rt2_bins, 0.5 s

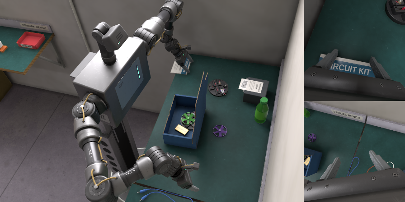R 564 -252 321, 35 30 -89, 63 -77 -1, 84. L 141 627 17, 53 10 -84, 19 -98 0, 91. Base. Camera 855 -804 1664, -38 50 -78, 87 47 -13

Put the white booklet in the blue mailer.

0 130 129 123 133 124 128 60 172 119 160 133 116 144 43 128 128 128
